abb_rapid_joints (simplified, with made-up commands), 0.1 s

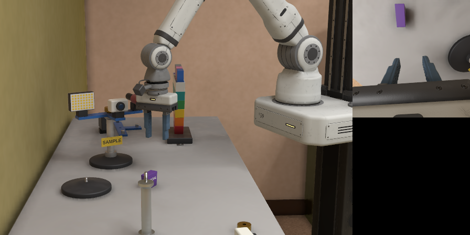R joints -2 37 109 0 35 -36, 570 18 129, -1 0 -100, 62 -78 0, 44. Torso joints 548. Base. Camera 1187 1431 533, -42 -88 -22, -90 43 0
MoveAbsJ [-2.2,36.8,108.6,-0.4,34.9,-36.1], v10, fine, tool0;
g_MoveTo 43.6;
Set_torso [547.6];
Set_base [0.0,0.0,0.0];

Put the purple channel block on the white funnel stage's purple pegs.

MoveAbsJ [-6.2,43.3,101.4,0.4,35.4,-29.7], v400, fine, tool0;
Set_base [-0.1,0.0,0.0];
